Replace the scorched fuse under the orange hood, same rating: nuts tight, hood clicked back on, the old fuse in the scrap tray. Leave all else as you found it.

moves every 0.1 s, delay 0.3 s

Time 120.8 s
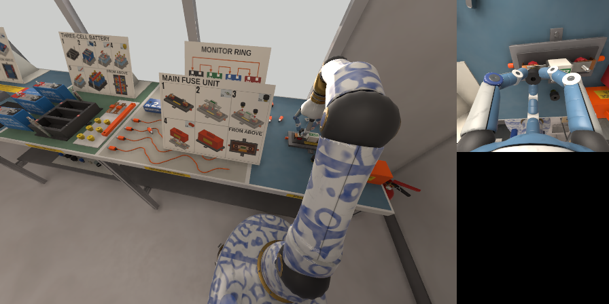C553 R577620372500600500561500421021t500482646i517510646m484510647e549545297

hold
R499502501500502499500
hold
hold
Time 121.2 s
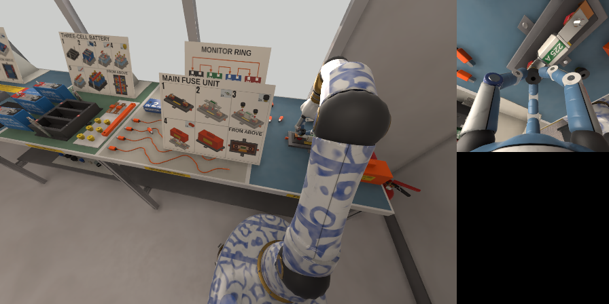C553 R577620371499600500492500400021t500482646i518509646m485510647e547545298

R500500500500500500500
hold
Ri487493494m510487493
hold
R500500500
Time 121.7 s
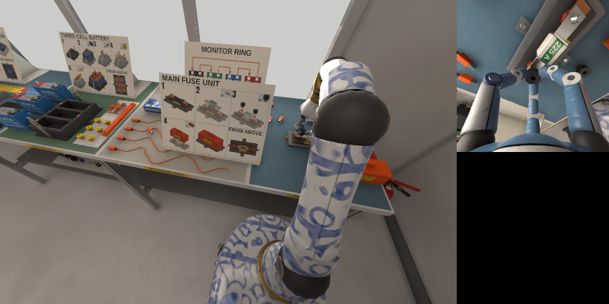C553 R577620371500600500489500401021t500482646i518509646m485510647e546545297

hold
hold
hold
Rt500512495i488493494m511489493
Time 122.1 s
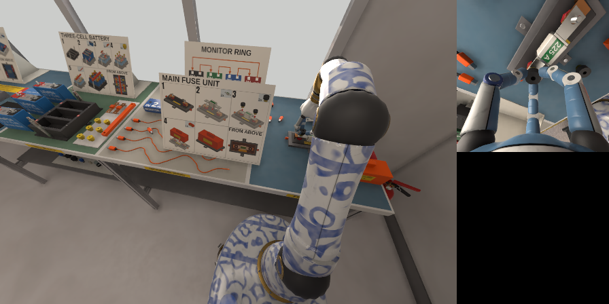C553 R577620371500600500490500401021t500482646i517509646m485510647e546545297

R500501500t500506498i494496498m505494497
R499502501500498500500t500499500i500500501m500500501
R499502501500492500500i501501500m499500500
R500502501500484501500t500498500i501501500m498501500
R500501500499467501500t500498499i502500499m498501499
R500500500499451500500t500497499i503500499m497502499
R500499500500444500500t500497500i503501499m497502500
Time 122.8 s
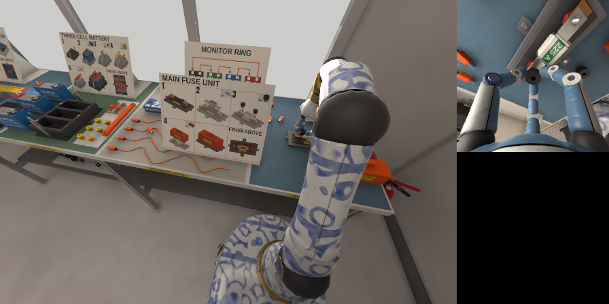C553 R577620372500600500495500400024t500480647i519511647m484511647e546545297

R500500500500443501500t500497500i502501500m496502500
R500500500500442501500i500501500m497501500
R500499500500443501500t500499500m498500500
R500499500500443501500
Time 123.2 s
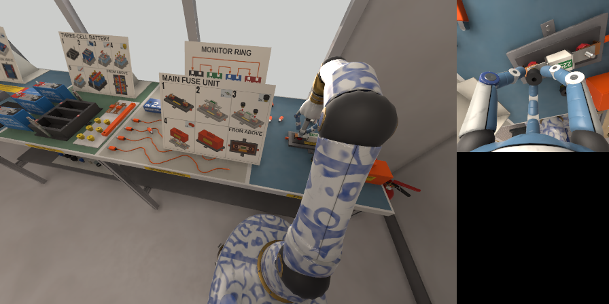C553 R577621371500600500557500418030t500478646i521511646m481512646e549545297

R500500500500442501500
R500500500499443500500
R500499500499443500500
R500499500500442501500
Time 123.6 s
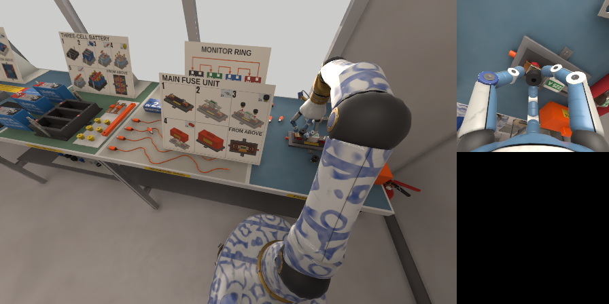C553 R577621372500600500600500491033t500476646i522513646m479513646e552544295

R500500500500442501500
R500500500500443500500
R500500500499443501500
R500499499499443501500
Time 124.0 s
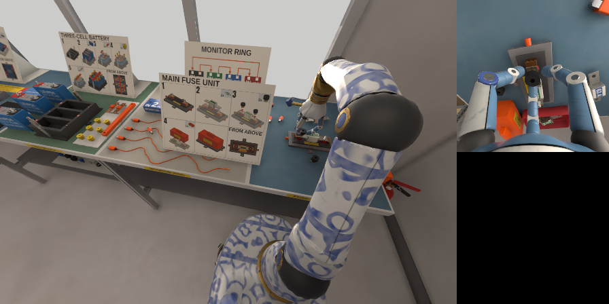C553 R577620372500600500571500570033t500476646i522513646m479513646e556544294

R500500500500443500500
R500500500500442500500
R500500500499443501500
R500500500499443501500
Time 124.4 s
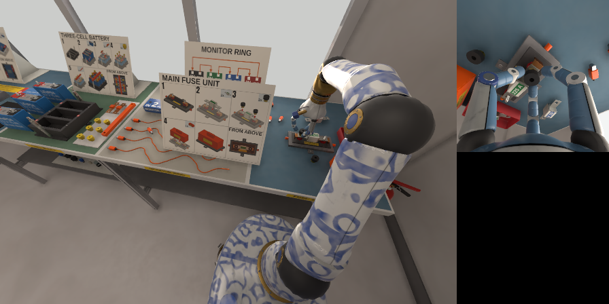C553 R577620371499600500492500600033t500476646i522513646m479513646e559544294

R500500500500443500500
R500499500500442500500
R500499500500442501500
R500500500500442501500
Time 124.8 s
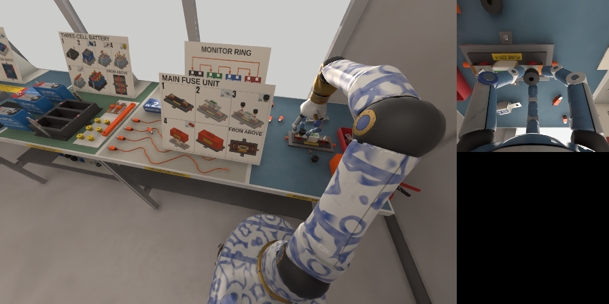C553 R577620371500600500419500558033t500476646i522513646m479513646e562545293

R500500500500443500500
R499500500500443500500
R499500500500447500500e513504498
R500500500500467500500
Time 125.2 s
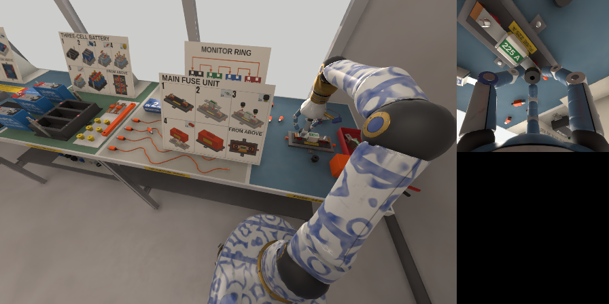C553 R577620371500600500403500475033t500476646i522513646m479513646e566545292

R501499500500489500500
R500499500500498500500
R500500500
hold
